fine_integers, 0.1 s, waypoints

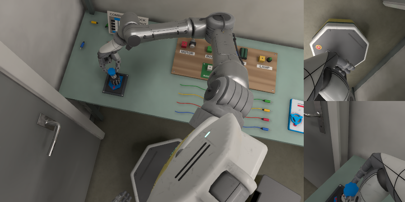R 540 -248 914, -29 38 -88, 83 56 -3, 17, tips 14 26 134, 17 68 136, 7 49 67, -11 46 60. L 216 181 728, -13 -99 2, 16 0 99, 104, tips 9 10 133, 25 -112 135, 6 -113 135, -11 -113 131. Base. Camera 162 35 1920, 14 -25 -96, -85 -52 1
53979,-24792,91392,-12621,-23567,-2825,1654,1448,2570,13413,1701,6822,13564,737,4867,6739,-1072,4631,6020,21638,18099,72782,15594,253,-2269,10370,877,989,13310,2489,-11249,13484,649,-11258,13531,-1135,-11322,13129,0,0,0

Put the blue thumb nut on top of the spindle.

53072,-24279,91431,-11778,-23814,-2535,112,1647,4267,13013,1940,5114,13031,734,4867,6831,-1070,4634,6013,21642,18085,72784,15599,187,-2251,10370,877,987,13311,2493,-11248,13484,651,-11251,13532,-1136,-11321,13130,-59,-9,1
